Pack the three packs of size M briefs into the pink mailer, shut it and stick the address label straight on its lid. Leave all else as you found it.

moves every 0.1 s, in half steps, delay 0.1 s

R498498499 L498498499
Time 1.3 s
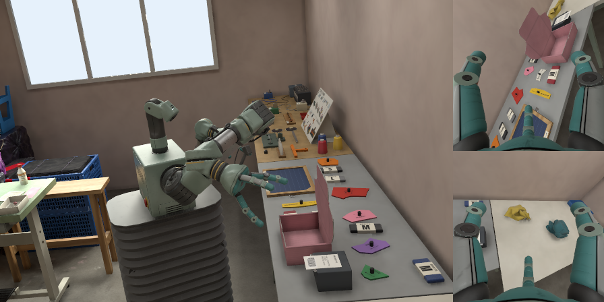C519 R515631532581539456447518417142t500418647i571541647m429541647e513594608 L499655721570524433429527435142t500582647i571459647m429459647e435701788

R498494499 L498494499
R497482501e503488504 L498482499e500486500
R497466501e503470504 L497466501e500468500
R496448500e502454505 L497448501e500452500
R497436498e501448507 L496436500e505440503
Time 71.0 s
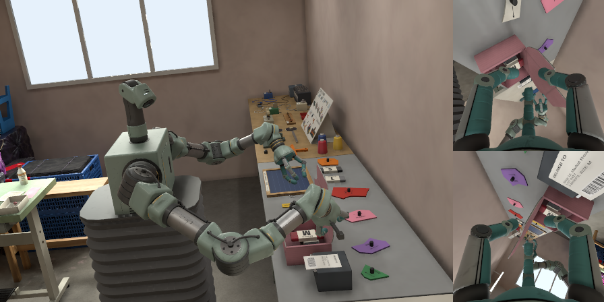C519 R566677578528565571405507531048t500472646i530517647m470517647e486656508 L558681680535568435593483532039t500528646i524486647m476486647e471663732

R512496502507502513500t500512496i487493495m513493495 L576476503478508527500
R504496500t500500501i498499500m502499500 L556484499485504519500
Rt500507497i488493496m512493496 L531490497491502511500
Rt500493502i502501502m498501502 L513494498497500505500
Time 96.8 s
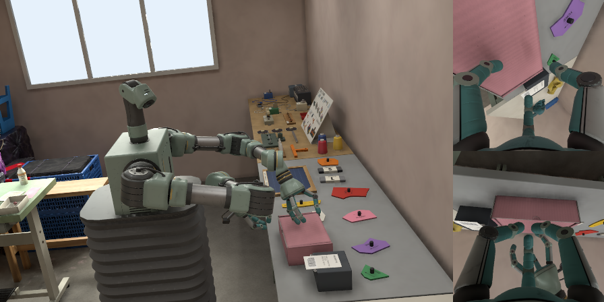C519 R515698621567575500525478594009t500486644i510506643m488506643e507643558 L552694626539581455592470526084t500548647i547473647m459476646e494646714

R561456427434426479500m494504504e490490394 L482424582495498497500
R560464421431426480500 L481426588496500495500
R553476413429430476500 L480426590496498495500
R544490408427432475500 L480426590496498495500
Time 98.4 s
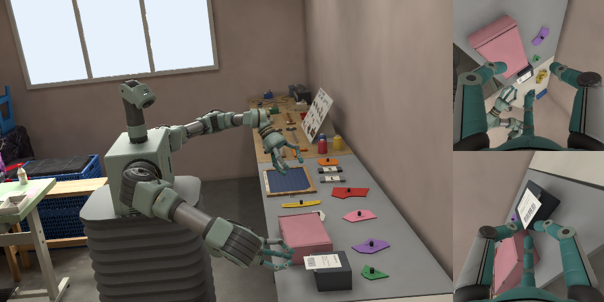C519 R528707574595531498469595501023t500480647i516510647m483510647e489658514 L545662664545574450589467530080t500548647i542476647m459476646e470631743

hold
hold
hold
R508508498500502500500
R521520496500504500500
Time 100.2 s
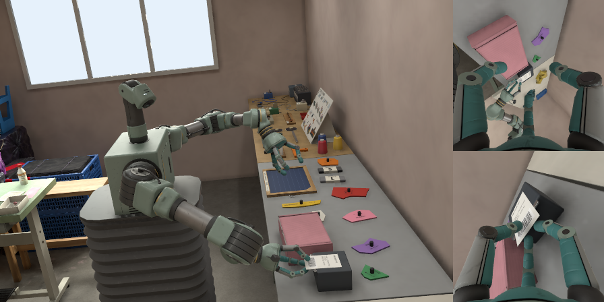C519 R541714572595531496469595502023t500480647i516510647m483510647e491656517 L545663664545574450589467530080t500548647i542476647m459476646e470631743

R498498499
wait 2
R498498499t500505500i496497500m504497500
hold
Rt500505500i496497500m505497500
Rt500505500i495498500m505497500
Rt500505500i495498500m505498500
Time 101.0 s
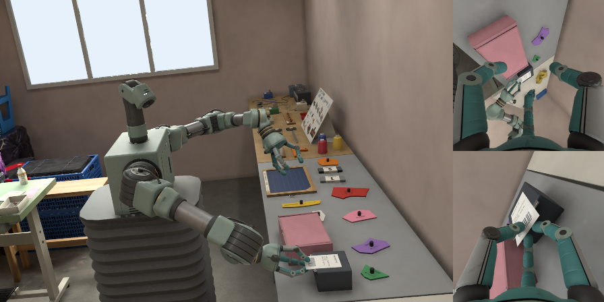C519 R541714572595531496469595502013t500485647i513507647m487507647e491656517 L545663664545574450589467530080t500548647i542476647m459476646e470631743

Rt500505500i495498500m505497500
Rt500505500i495497500m505497500
Rt500500499i495497500m505497500
R498498499t500502499i497498499
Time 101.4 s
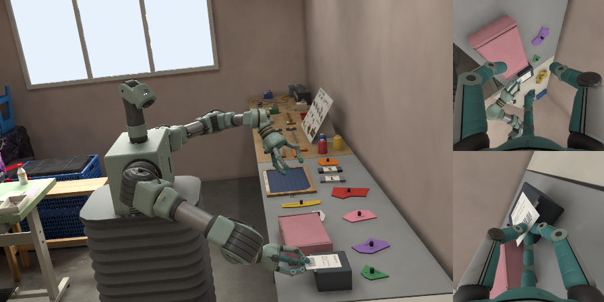C519 R541713572595531496469595502003t500490647i508505647m492505647e491656517 L545663664545574450589467530080t500548647i542476647m459476646e470631743

Rt500505497i495497496m506497496
Rt500510496i491495493m510494493
Rt500511495i488493492m512493491
R500488500
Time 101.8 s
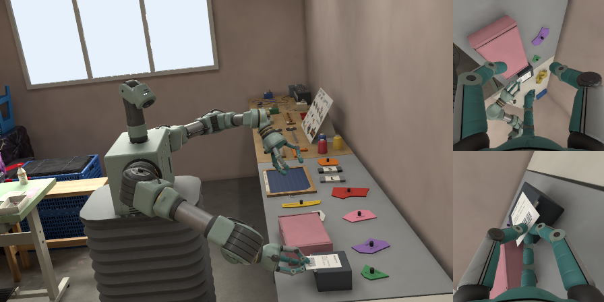C519 R541714572595531496469595502000t500491646i506504646m494504647e491656517 L545663664545574450589467530080t500548647i542476647m459476646e470631743

R505474498t500510495
R510456499498498499500
R515440497
R517430498e510448490 L498498499
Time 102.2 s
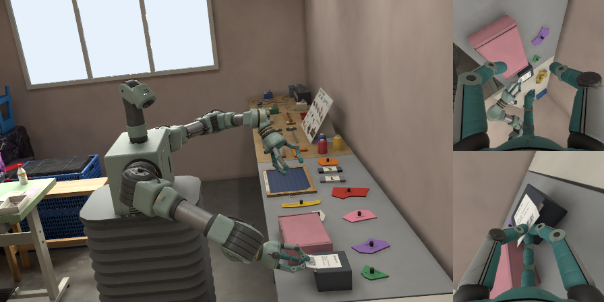C519 R542709572595531496469595501000t500491646i506504646m494503646e492652515 L545662664545574450589467530080t500548647i542476647m459476646e470631743

R515418497e508444486
R507416513e511452497
R495420534501498498500e516466513
R489434565501496498500e526486540
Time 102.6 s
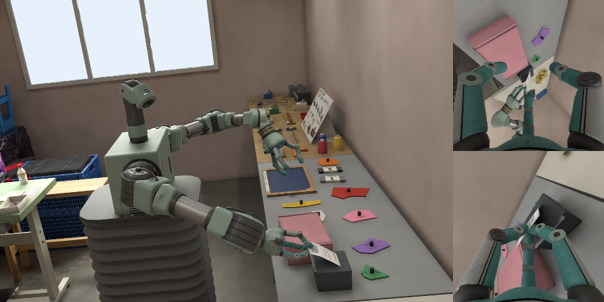C519 R544696573595531496469595501000t500491646i506504646m494503646e494644514 L545663664545574450589467530080t500548647i542476647m459476646e470631743

R489454594499492497500e534508567
R490472616500492496500e539524590
R490486625500490496500
R489494627500492496500
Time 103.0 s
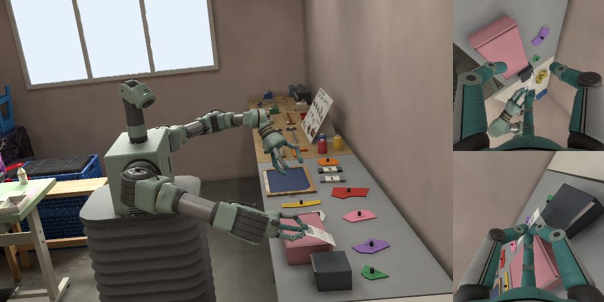C519 R543688590596529500471596500000t500491646i506503646m494503646e500647528 L545663664545574450589467530080t500548647i542476647m459476646e470631743

R487502626
R487510626500498500500e516544619
R485516625501502503500e510540627
R488516612502502505500e503532614
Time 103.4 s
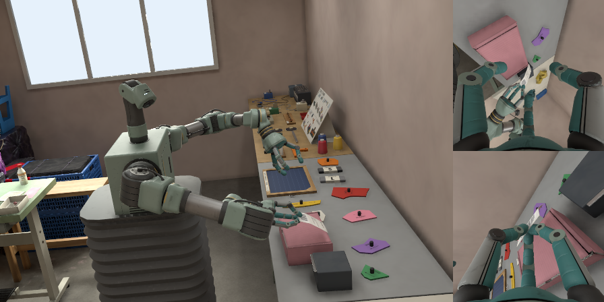C519 R541689612596528503472596498000t500491646i506504646m494503646e502656548 L545663664545574450589467530080t500548647i542476647m459476646e470631743

R489514590e497526592
R492510560e497514563
R494504531500500500500
R496500511
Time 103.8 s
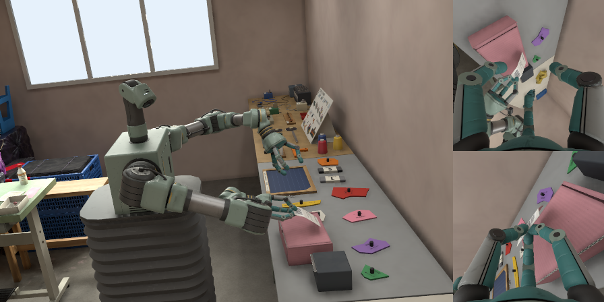C519 R540692628595530502470595499000t500491646i506504646m494503646e502660561 L545663664545574450589467530080t500548647i542476647m459476646e470631743

hold
hold
hold
R499514502 L505512487
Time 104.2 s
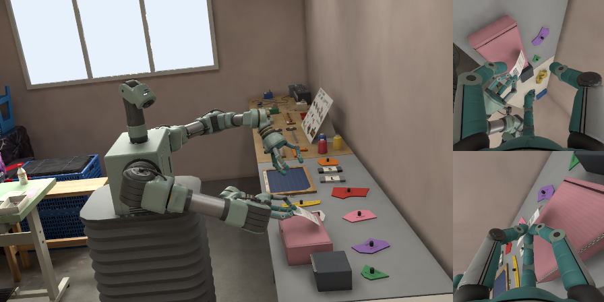C519 R540692629595530502470595499000t500491646i506503646m494503646e502660562 L545663664545574450589467530080t500548647i542476647m459476646e470631743

R499530502502498501500 L514528471502498501500
R499542502 L523550451
R497540498 L531564437502498501500
R492536498 L535574428502498501500
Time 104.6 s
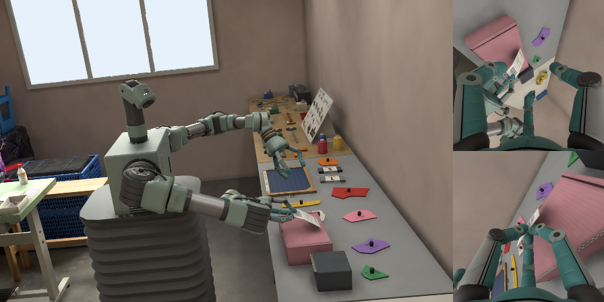C519 R540698629595531503469595499000t500491646i506504646m494503646e501662562 L548669659544575451589467531080t500548647i542476647m459476646e476635738

R488532498 L537576425502498501500
R488528498 L536578426503496502500
R488524498 L534576430
R488522498 L529562440
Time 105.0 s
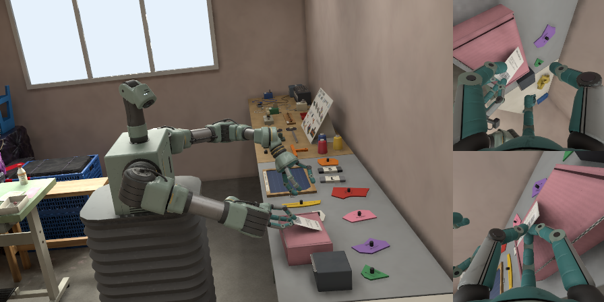C519 R539704629595531503469595499000t500491646i506503646m494503646e499665563 L555683647544576452589468531080t500548647i542476647m459476646e485643727

R488518498e498504508 L521546454
R489512499 L511526472
L504512484500498500500
L501502494
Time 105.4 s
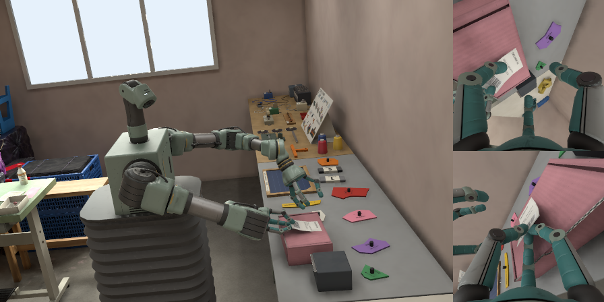C519 R537707629595531503469595499000t500491646i506503646m494503646e499666564 L559691639544576453589468532080t500548647i542476647m459476646e488647722

hold
hold
hold
hold
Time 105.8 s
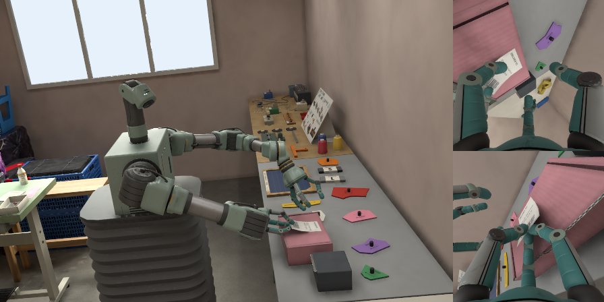C519 R537707629595531503469595499000t500491646i506504646m494503646e499666564 L559691639544576453589468533080t500548647i542476647m459476646e489647721

hold
L497496496
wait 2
L509504480
L521510459
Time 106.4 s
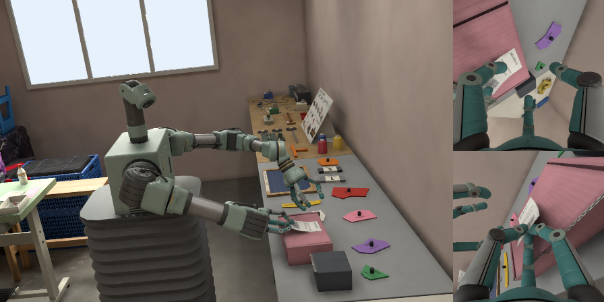C519 R537707629595531503469595499000t500491646i506503646m494503646e499666564 L560691638544576453589468533080t500548647i542476647m459476646e489647721

L531518440503502499500
L535522433
L532528438
L526534450
